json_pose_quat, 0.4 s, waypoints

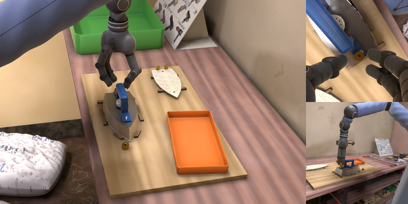R 616 -27 115, 0 1 -100, -67 75 1, 32, tips 0 -28 176, 15 26 178, -15 27 178. Base. Camera 220 -1218 830, 34 78 -53, 93 -38 3
{"arm": {"position": [0.616, -0.027, 0.115], "rotation": [0.003, -0.356, 0.935, 0.004], "gripper": 0.032, "thumb": [0.000, -0.028, 0.176], "index": [0.015, 0.026, 0.178], "middle": [-0.015, 0.027, 0.178]}, "base": [0.000, 0.000, 0.000]}

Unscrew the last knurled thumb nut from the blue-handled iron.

{"arm": {"position": [0.615, -0.026, 0.090], "rotation": [0.002, -0.356, 0.935, 0.003], "gripper": 0.027, "thumb": [0.000, -0.025, 0.175], "index": [0.015, 0.024, 0.178], "middle": [-0.015, 0.023, 0.177]}}
